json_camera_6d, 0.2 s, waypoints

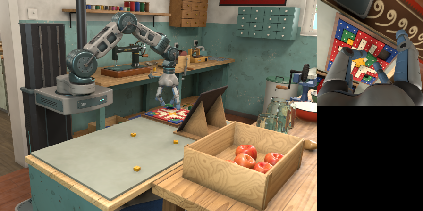R 47 -15 1605, -4 96 28, 84 -12 53, 32, tips 0 -25 157, 97 0 156, 0 26 157, -97 0 156. Base. Camera 507, 3 -96 -28
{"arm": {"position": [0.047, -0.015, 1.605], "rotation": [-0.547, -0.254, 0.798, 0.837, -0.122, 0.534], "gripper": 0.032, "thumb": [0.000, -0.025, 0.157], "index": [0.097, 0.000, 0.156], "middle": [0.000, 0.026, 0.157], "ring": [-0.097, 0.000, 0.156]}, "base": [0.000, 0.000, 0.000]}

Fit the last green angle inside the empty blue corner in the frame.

{"arm": {"position": [0.052, -0.016, 1.633], "rotation": [-0.668, -0.228, 0.709, 0.744, -0.166, 0.647], "gripper": 0.017, "thumb": [0.000, -0.019, 0.154], "index": [0.097, 0.000, 0.156], "middle": [0.000, 0.016, 0.154], "ring": [-0.097, 0.000, 0.156]}, "base": [0.000, 0.000, -0.001]}
